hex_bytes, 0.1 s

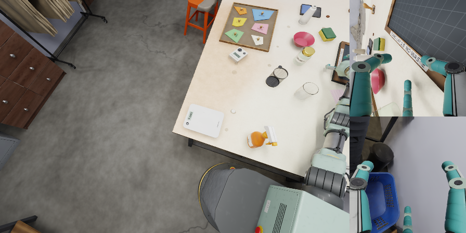R 481 750 -662, 79 51 34, 53 -29 -80, 142, tips 0 -82 147, 71 41 147, -71 41 147. L 977 829 623, 36 60 72, 58 46 -67, 69, tips 0 39 146, 39 -22 146, -39 -22 146. Base. Camera 1625, -7 94 34, 100 8 0

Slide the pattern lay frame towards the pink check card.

8008008008008008000008008008008008008008008008007F57F48047F57EB7FB9DB800814800800800800800800800800800800
